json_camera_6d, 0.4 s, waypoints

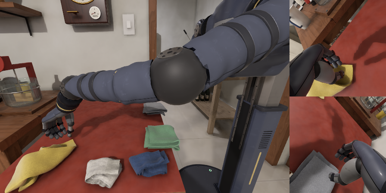R 20 -4 788, 3 94 35, -97 11 -22, 44, tips 15 17 125, 21 76 125, 4 76 126, -13 77 122, -28 79 110. L -301 140 506, 1 93 36, 95 10 -30, 14, tips 15 -33 124, 21 -61 125, 4 -62 125, -12 -61 122, -28 -64 109. Base. Camera 1161, -3 -94 -35
{"right": {"position": [0.020, -0.004, 0.788], "rotation": [0.242, 0.333, -0.911, -0.970, 0.110, -0.217], "gripper": 0.044, "thumb": [0.015, 0.017, 0.125], "index": [0.021, 0.076, 0.125], "middle": [0.004, 0.076, 0.126], "ring": [-0.013, 0.077, 0.122], "little": [-0.028, 0.079, 0.110]}, "left": {"position": [-0.301, 0.140, 0.506], "rotation": [0.317, -0.341, 0.885, 0.948, 0.103, -0.300], "gripper": 0.014, "thumb": [0.015, -0.033, 0.124], "index": [0.021, -0.061, 0.125], "middle": [0.004, -0.062, 0.125], "ring": [-0.012, -0.061, 0.122], "little": [-0.028, -0.064, 0.109]}, "base": [0.000, 0.000, 0.000]}

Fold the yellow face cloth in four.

{"right": {"position": [0.001, -0.011, 0.789], "rotation": [0.264, 0.331, -0.906, -0.964, 0.119, -0.237], "gripper": 0.044, "thumb": [0.015, 0.017, 0.125], "index": [0.021, 0.075, 0.126], "middle": [0.004, 0.076, 0.126], "ring": [-0.013, 0.077, 0.122], "little": [-0.028, 0.079, 0.110]}, "left": {"position": [-0.302, 0.173, 0.519], "rotation": [0.319, -0.334, 0.887, 0.947, 0.087, -0.308], "gripper": 0.009, "thumb": [0.015, -0.034, 0.125], "index": [0.021, -0.061, 0.126], "middle": [0.004, -0.060, 0.126], "ring": [-0.012, -0.062, 0.122], "little": [-0.028, -0.063, 0.109]}, "base": [0.000, 0.000, 0.000]}
